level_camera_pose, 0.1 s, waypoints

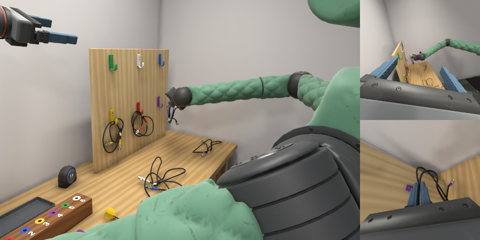R -21 277 1355, -21 27 94, 72 70 -4, 5. L -307 -16 716, 59 7 81, 76 31 -58, 110. Base. Camera 522, 1 27 96, 100 -5 0
R495569589479527594572570496005 L423496429559507581576531442110 B500500500

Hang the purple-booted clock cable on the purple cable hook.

R493569590481525595570571495000 L423496429559507581576531443110
